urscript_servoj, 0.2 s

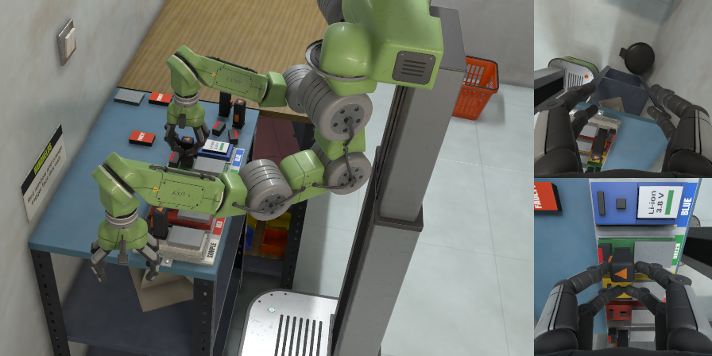R joints -21 -27 77 63 119 149 -41, 429 -65 106, 0 0 -100, -100 -1 0, 32, tips 19 -24 146, 18 24 146, -18 10 142, -18 -7 141. L joints 30 -14 82 50 71 -160 -124, 442 406 164, 0 0 -100, 96 27 0, 76, tips 18 46 146, 18 -46 147, -18 -46 147, -18 46 147. Torso joints 767. Base. Camera 127 1242 1226, 5 -74 -67, -99 -14 9
servoj([-0.3629, -0.4647, 1.3365, 1.1003, 2.0794, 2.5963, -0.7123]) # right
rq_move(190) # right
set_thumb([0.019, -0.024, 0.146]) # right
set_index([0.018, 0.024, 0.146]) # right
set_middle([-0.018, 0.010, 0.142]) # right
set_ring([-0.018, -0.007, 0.141]) # right
servoj([0.5267, -0.2529, 1.4307, 0.8661, 1.2329, -2.7891, -2.1613]) # left
rq_move(101) # left
set_thumb([0.018, 0.046, 0.146]) # left
set_index([0.018, -0.046, 0.147]) # left
set_middle([-0.018, -0.046, 0.147]) # left
set_ring([-0.018, 0.046, 0.147]) # left
set_torso([0.767])
set_base([0.000, 0.000, 0.0000])

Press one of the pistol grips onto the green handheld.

servoj([-0.3548, -0.4744, 1.3895, 1.0737, 2.0429, 2.6397, -0.7261]) # right
rq_move(172) # right
set_thumb([0.019, -0.030, 0.146]) # right
set_index([0.018, 0.028, 0.146]) # right
set_middle([-0.018, 0.025, 0.145]) # right
set_ring([-0.018, -0.025, 0.145]) # right
servoj([0.5272, -0.2542, 1.4313, 0.8672, 1.2331, -2.7893, -2.1616]) # left
rq_move(100) # left
set_index([0.018, -0.047, 0.146]) # left
set_middle([-0.018, -0.047, 0.146]) # left
set_base([0.000, 0.000, 0.0001])
